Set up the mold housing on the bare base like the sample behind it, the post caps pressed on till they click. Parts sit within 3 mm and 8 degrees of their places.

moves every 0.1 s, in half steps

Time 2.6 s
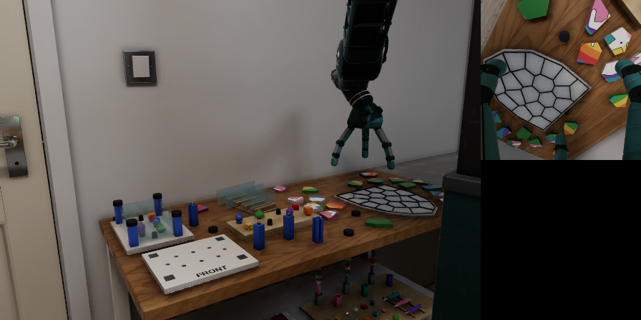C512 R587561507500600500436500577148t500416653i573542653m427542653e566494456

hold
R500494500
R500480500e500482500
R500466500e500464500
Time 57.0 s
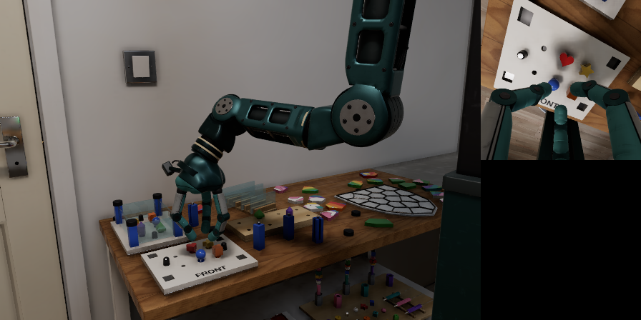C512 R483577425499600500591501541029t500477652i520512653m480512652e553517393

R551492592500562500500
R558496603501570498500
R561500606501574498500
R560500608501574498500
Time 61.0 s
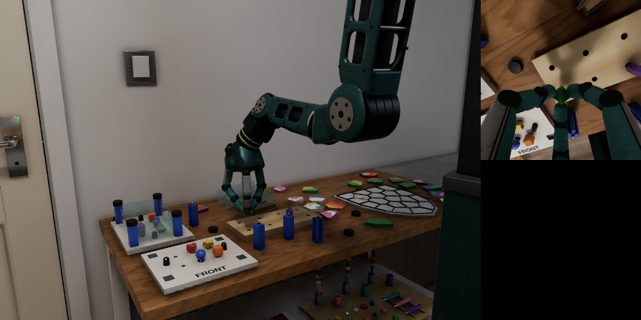C512 R502578461500600501594500466019t500483652i516509652m484509652e552517398

R435500399500422500500
R435502399499420502500
R435500399497420501500
R434500399498420499500
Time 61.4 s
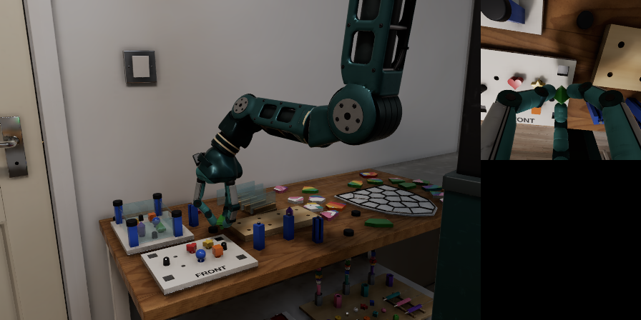C512 R489578440500600501598500521019t500483652i516509652m484509652e552517395

R434500399498420499500
R434500399497422501500
R439500407497434501500
R447504420497452501500
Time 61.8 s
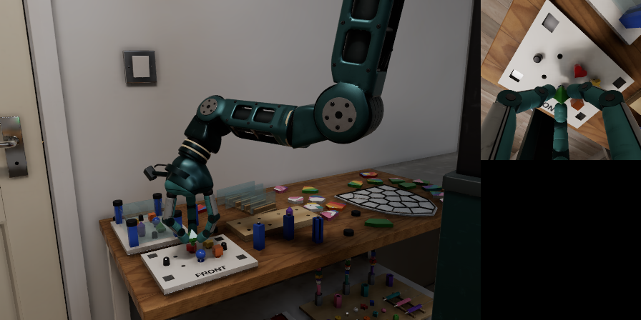C512 R476579420500600501575499566019t500483652i516509652m484509652e546517397

R468520451498474499500
R489534482498490499500
R500528500
hold
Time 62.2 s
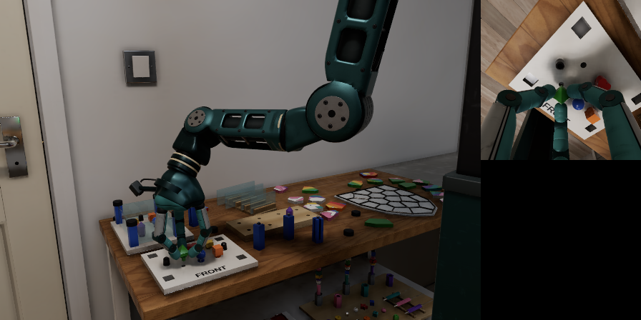C512 R473584416500600500570500572019t500483652i516509652m484509652e543516397

R499500502
hold
hold
R500504500
R500510500499502502500
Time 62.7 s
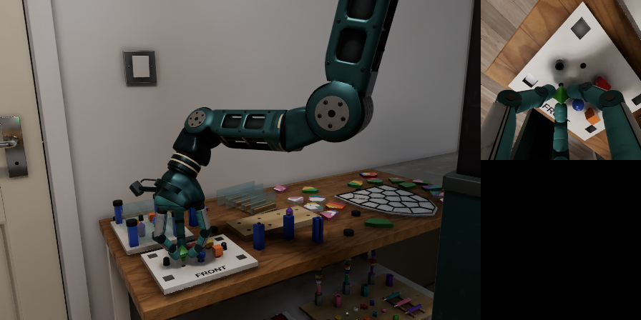C512 R473584416500600500570500572019t500483652i516509652m484509652e543516397

R500512500
R500512500
R498512499
R498512499
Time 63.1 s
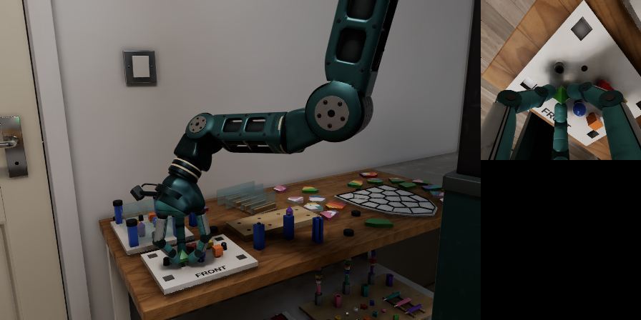C512 R473586416499600500570501571019t500483652i516509652m484509652e543516398

R500512500
R500508500
hold
hold
R500502500t500507497i490495496m509495496
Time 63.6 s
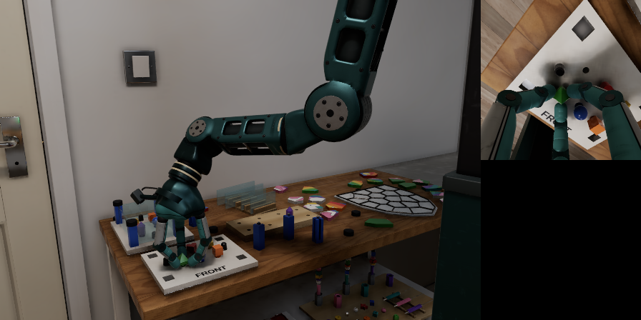C512 R473588416499600500570501571019t500483652i516509652m484509652e543516398

R500504500t500503498i496498498m504498498
Rt500499500i501500500m499500500
Rt500499500
Rt500498500i501501500m499501500
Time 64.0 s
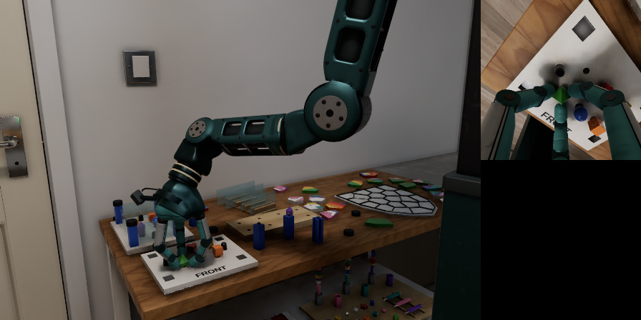C512 R473589416499600500570501571022t500482652i517510652m483510652e542516398

R500498500t500498500i502501500m499501500
R500492500
R500484500t500499500
R502470501t500499500
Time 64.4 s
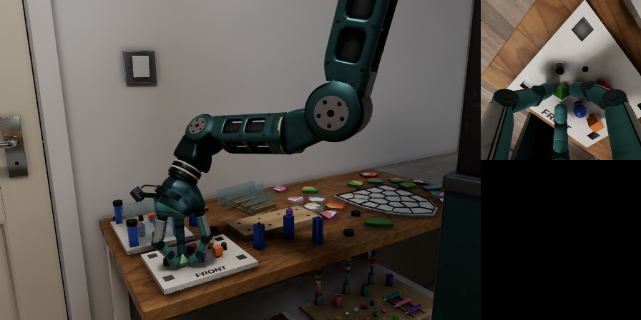C512 R473586416499600500570501571025t500480652i519511652m482511652e543516398

R502458501t500499500
R506450506498504499500t500499500
R516448516498512499500
R538454537500528500500
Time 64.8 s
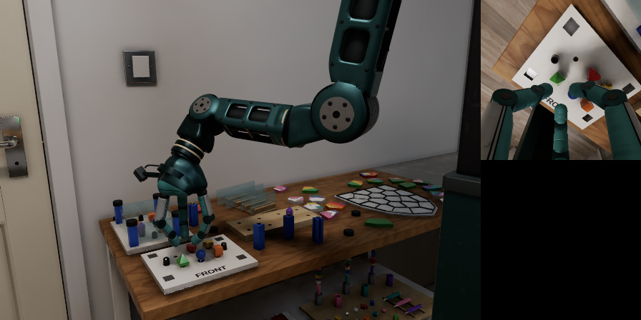C512 R474577417499600499573501568026t500479652i519511652m482511652e545516397

R560466559500542500500
R579480578501552498500
R590492588501558498500
R594500594501562498500
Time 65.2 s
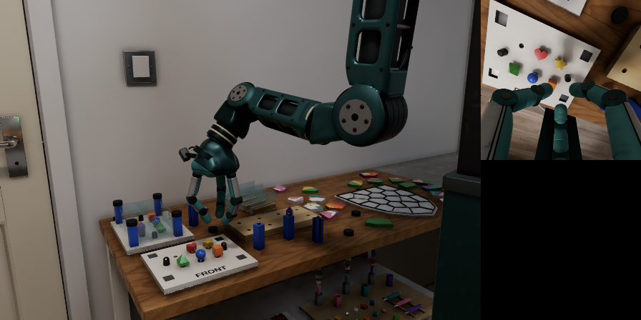C512 R492572434499600499594501535026t500479652i519511652m482511652e553517393

R596502595501562498500
R596502595501562498500
R596502595501562498500
R596502597503562499500
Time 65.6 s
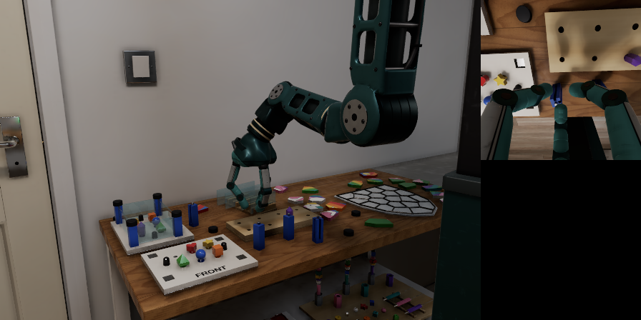C512 R511573453499600499600501491026t500479652i519511652m482511652e556517392

R594502596503562497500
R587504590501558496500
R577510577501550498500
R554522557501534498500
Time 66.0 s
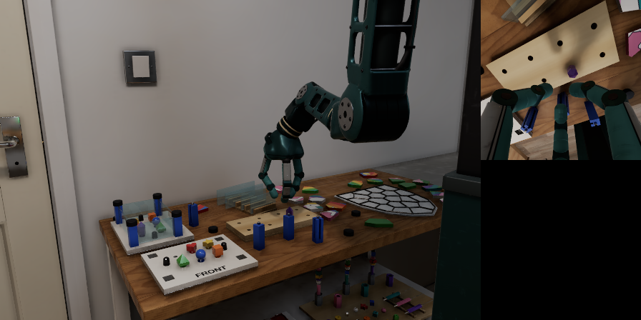C512 R527573469499600499590501457026t500479652i519511652m482511652e556517397

R532530535503518499500
R514522515
hold
R500502500501500498500
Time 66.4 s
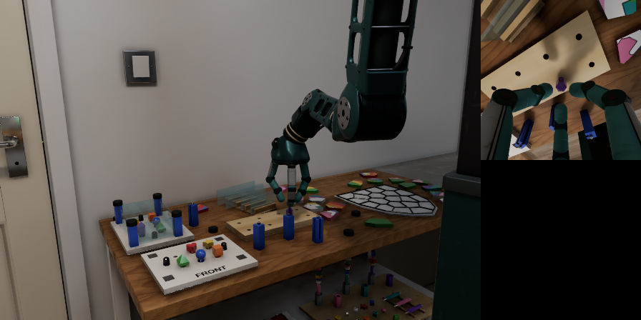C512 R531578473499600500587501450026t500479652i519511653m482511652e556517399

hold
hold
R500524500
R500546500
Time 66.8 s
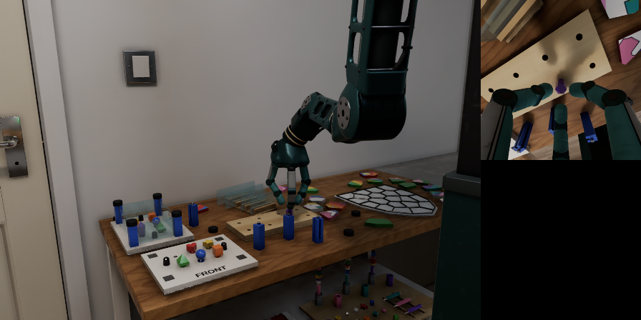C512 R531581473500600500587500450026t500479652i519511653m482511652e556517399

R500546500
R500528500
R500512500
hold
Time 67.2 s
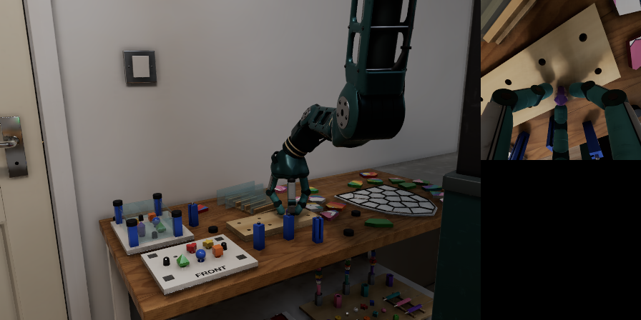C512 R531586473500600500587500450026t500479652i519511653m482511652e555517400

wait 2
Rt500504500i496497500m504498500
hold
Rt500504500i495497500m504497500
Rt500504500i495497500m505497500
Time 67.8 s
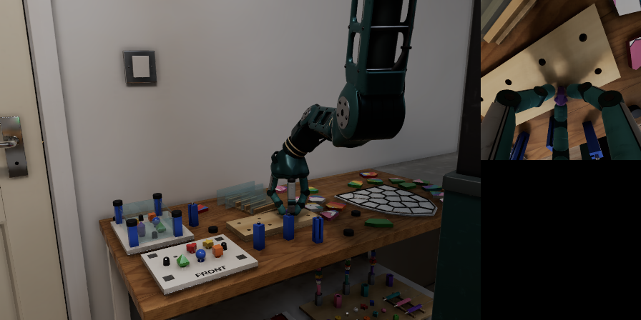C512 R531586473500600500587500450018t500483652i515509653m485509653e555517400

Rt500504500i495497500
Rt500504500i495497500m505497500
Rt500501499i497498498m503498498
Rt500504497i493496495m507496495
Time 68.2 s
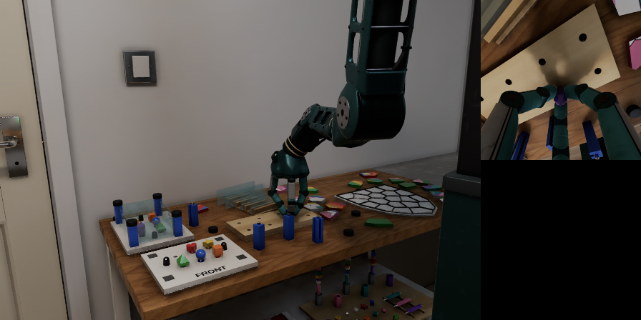C512 R531586473500600500587500450012t500485652i512507653m488507653e555517400

Rt500508496i489494493m511494493
Rt500508496
R500498500
R500494500
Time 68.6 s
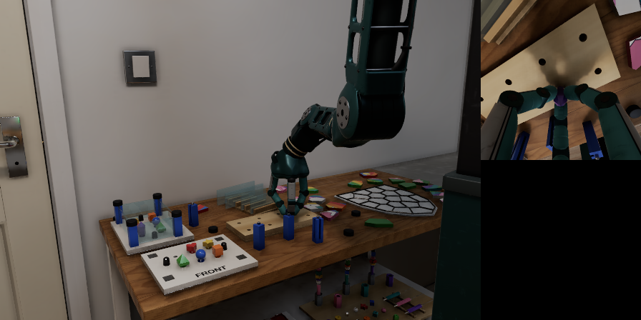C512 R531586473500600500587500450011t500486652i511507652m488507652e555517400

R500488500
R500482500
R495472496500498500500
R485462488500494500500
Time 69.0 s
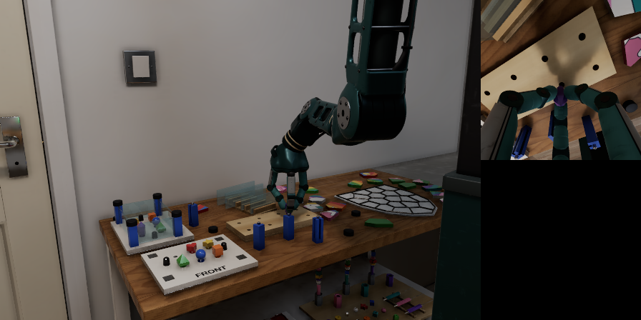C512 R531581473500600500587500451011t500486652i511507652m488507652e556517399

R466464476500486500500
R441476456498472499500
R419488440498462499500
R403496431500454500500
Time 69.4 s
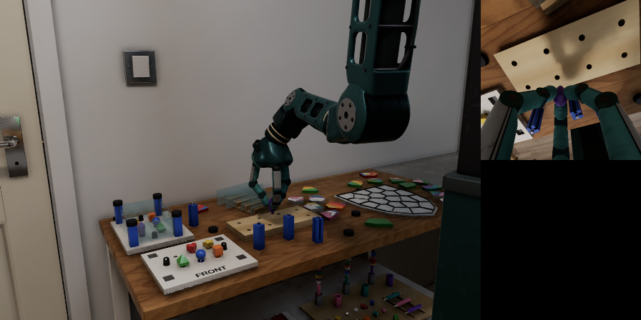C512 R518577463501600500595499470011t500486652i511507652m488507652e555517396

R397498426500452500500
R395500423499450502500
R395500423499450502500
R397500424499450502500
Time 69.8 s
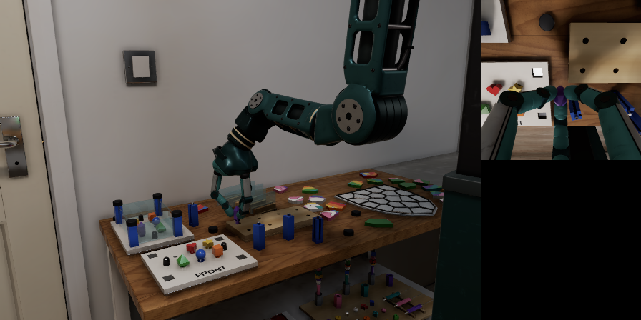C512 R496577447501600501600499505011t500486652i511507652m488507652e554517395

R395500425497450501500
R395500425497450501500
R398502427497452501500
R408504434499456502500
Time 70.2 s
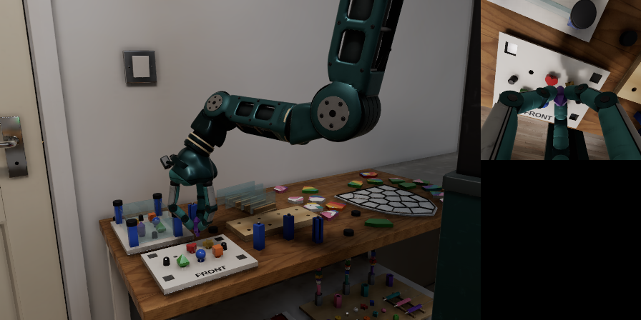C512 R478577434501600500594499535011t500486652i511507652m488507652e546516399

R427514449499466502500
R452526467499480502500
R476526483497490501500
R491514495
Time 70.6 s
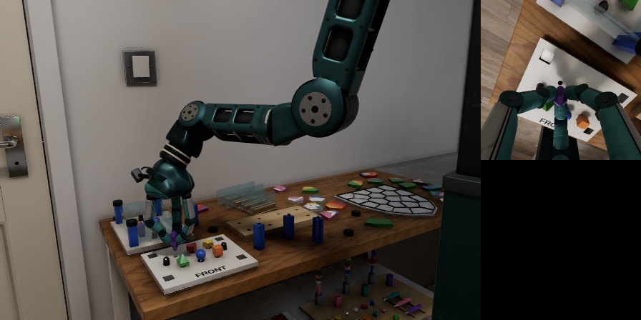C512 R467581426501600500586499551011t500486652i511507652m488507652e538515401

R498504499499500502500
hold
hold
R500502500
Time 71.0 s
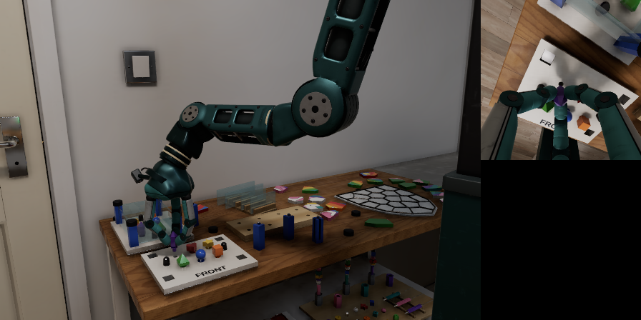C512 R467582426500600500586500551011t500486652i511507652m488507652e538515401

R500506500
R502510501502500501500
R502512501
R502512501
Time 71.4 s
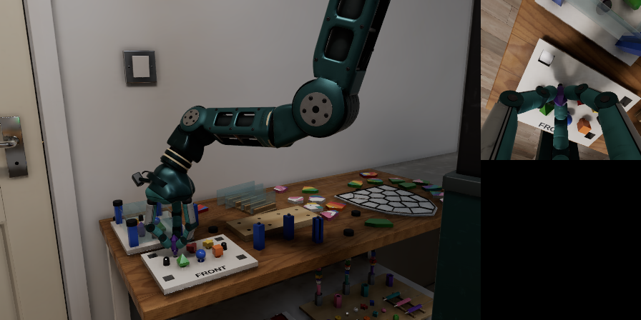C512 R467583426500600501586500551011t500486652i511507652m488507652e538515401

R500512500
R500512500
R500512500
hold
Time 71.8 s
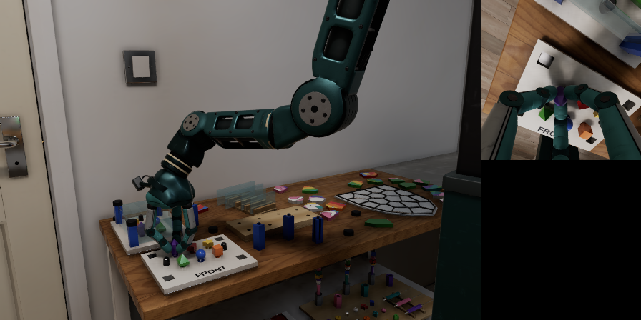C512 R467586426500600501586500551011t500486652i511507652m488507652e538515401

R500504500
hold
hold
R500502500t500506498i491494495m509494496
R500504500t500502499i496498498m504498498
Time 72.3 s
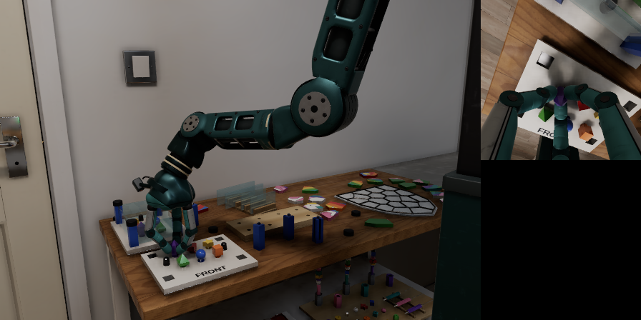C512 R467586426500600501586500551011t500486652i511507652m488507652e538515401

Rt500499500i501500500m499500500
hold
R500500500t500498500i501501500m499501500
R500498500t500498500i502501500m498501500
R500492500t500496500i504503500m495503500
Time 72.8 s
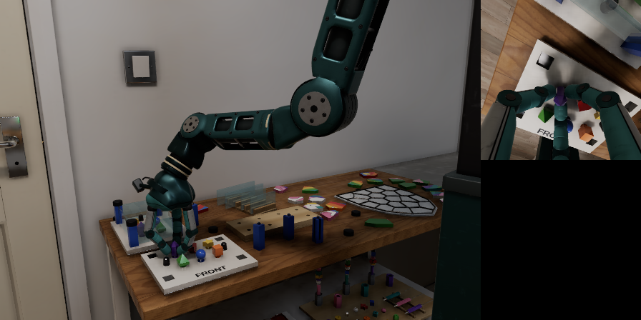C512 R467587426500600501586500551015t500483652i513508653m486508652e538515402

R500484500t500493500i508504500m493504500
R500468500
R502456501
R513452505500504500500
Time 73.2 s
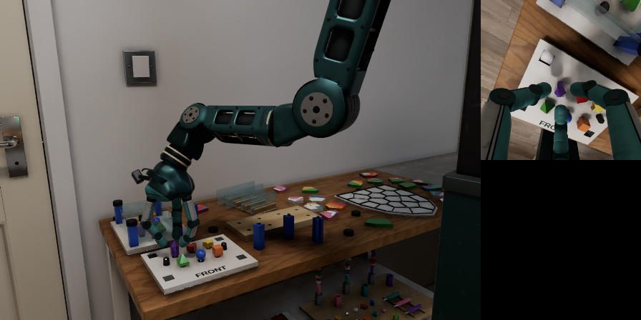C512 R467581426500600501586500551030t500476652i520512653m480512652e539515401

R529456508500510500500
R557470518500520500500
R586482526500530500500
R609490534498538499500
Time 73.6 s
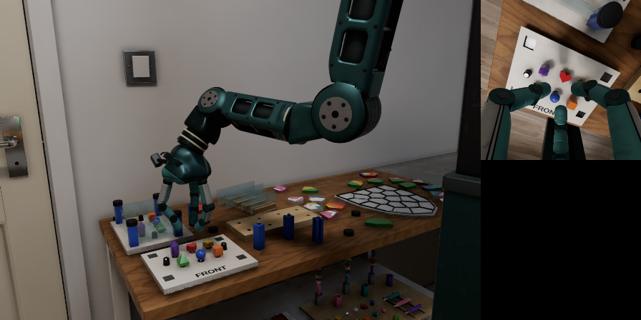C512 R478574429499600501592500539031t500476652i521512653m479512652e548517397

R620492538498542499500
R624494539500542500500
R623494536501542498500
R623494536501544498500
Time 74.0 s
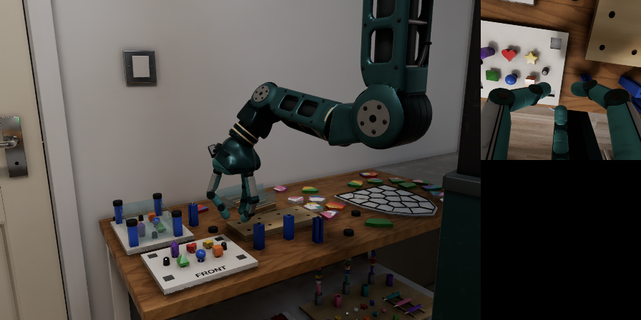C512 R503572437499600500599501510031t500476652i521512653m479512652e560517386

R624494539501544498500
R624494539501544498500
R622496540501544498500
R614498537501540498500
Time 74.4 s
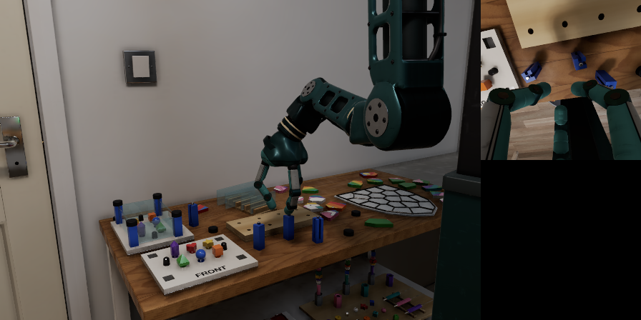C512 R525571444498600500598502483031t500476652i521512653m479512652e560516376

R601504533499536496500
R572518523499524496500
R543528515501512498500
R520522509501504498500
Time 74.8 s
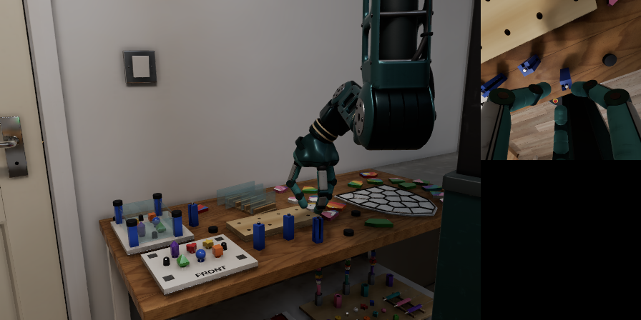C512 R543573449499600500592500462031t500476652i521512653m479512652e556516377

hold
hold
hold
R500528500
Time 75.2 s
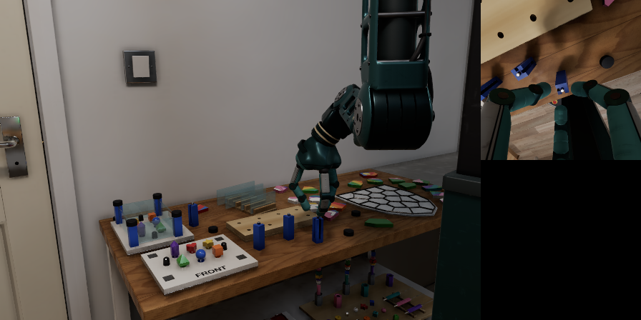C512 R545575450500600500592500461031t500476652i521512653m479512652e556517377

R500552500
R499550502500498500500
R499530502
hold
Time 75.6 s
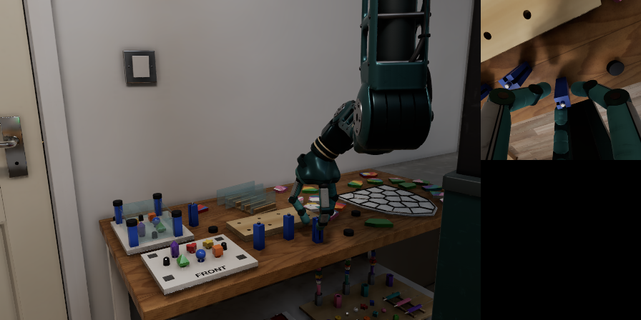C512 R544583450500600500592500461031t500476652i521512653m479512652e556517378

R500504500
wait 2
Rt500502501i497498500m502499500
Rt500504501i495497500m504498500
Rt500504500m504498500
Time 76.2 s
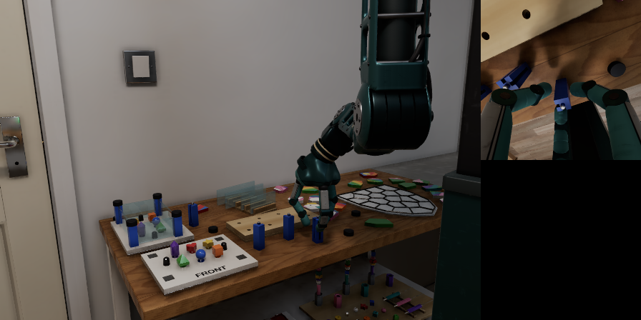C512 R544584450500600500592500462027t500478653i519511653m481511653e556517378

Rt500506500i495497500m504497500
Rt500506500i495497500m504497500
Rt500505500i495497500m505497500
Rt500502498i497498498m503498498
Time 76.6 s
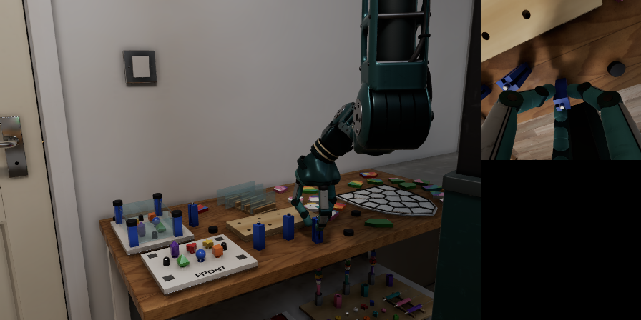C512 R544584450500600500592500462019t500483653i515509654m484509653e556517378

Rt500505497i493496496m507496496
Rt500509495i489494493m511494493
Ri489494494
hold
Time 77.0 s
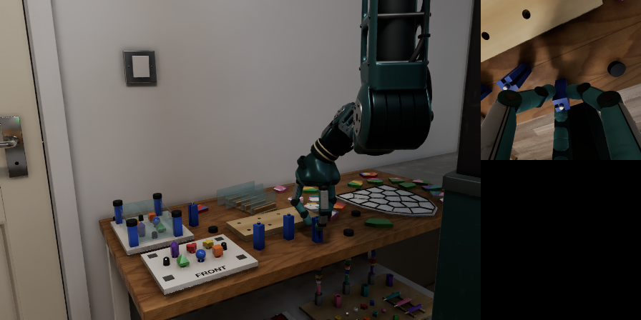C512 R544584450500600500592500462017t500483652i514508652m485509652e556517378

R500496500m510494495
R500492500
R500488500
R501484498
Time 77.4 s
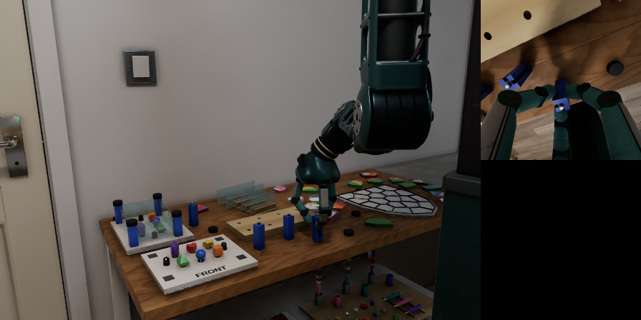C512 R544583450500600500592500461017t500483652i514508652m485509652e556517378

R497468497500498500500
R491452497500492500500
R470436494500476500500
R447430488500460500500
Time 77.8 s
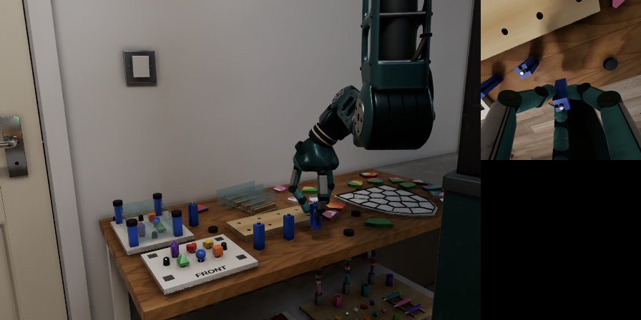C512 R542574449500600500595500468017t500483652i514508652m485509652e556517378

R418438480500448500500
R395456472500440500500
R381476469498438499500
R378490468497438501500
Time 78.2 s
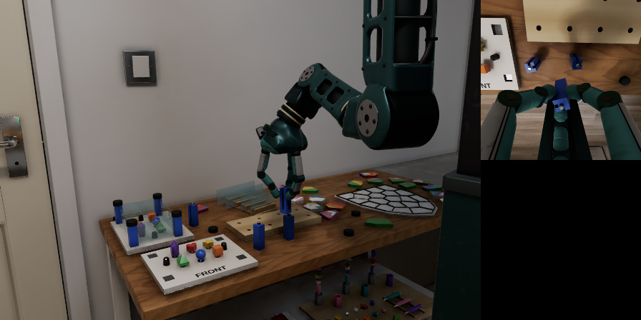C512 R522564444501600501600499508017t500483652i514508652m485509652e559517383

R375498469497438501500
R373500469499438502500
R373502469499438502500
R374502467499438504500
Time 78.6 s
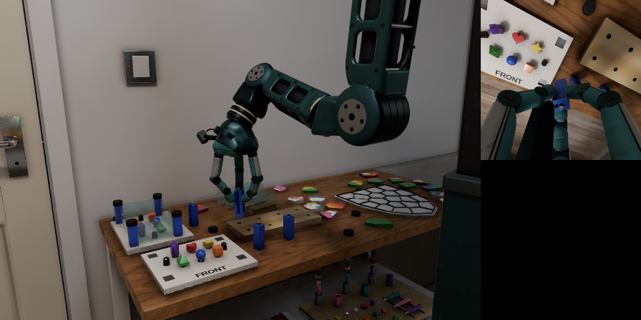C512 R497564438501600501587498550017t500483652i514508652m485509652e553517395

R373500469497438501500
R375502469497438501500
R375510469499438502500
R381522469499440502500
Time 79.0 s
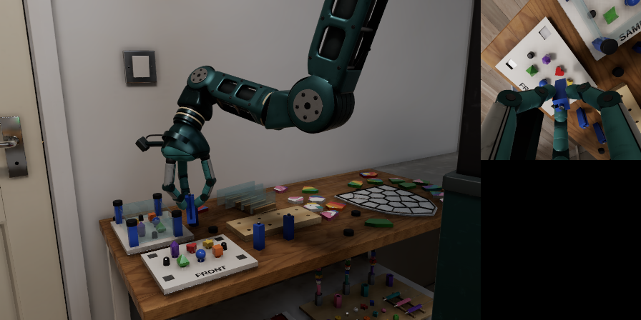C512 R472565431501600501557499582017t500483652i514508652m485509652e534513407

R400542476499444502500t500509496m509493495
R424558482497452501500m509493495
R455560489497468501500m509493495
R480550495499484502500m509493495
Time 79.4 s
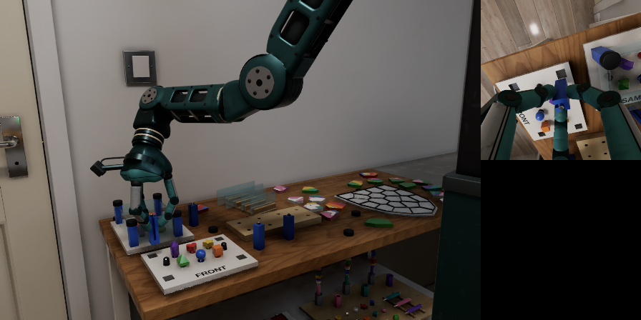C512 R455575427501600500527500596017t500483652i514508652m485509652e516504413

R496532499m509493495
Ri491494495m509493495
Ri491494495m509493495
Ri491494495m509493495
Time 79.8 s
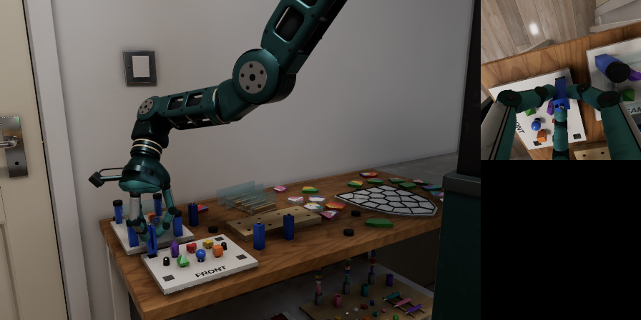C512 R454579427500600500525500597017t500483652i514508652m485509652e514502413

Ri491494495m509493495
R502504501497504501500i491493495m509493495
R502506501495504502500i491493495m509493495
R502510501i491493495m509492495
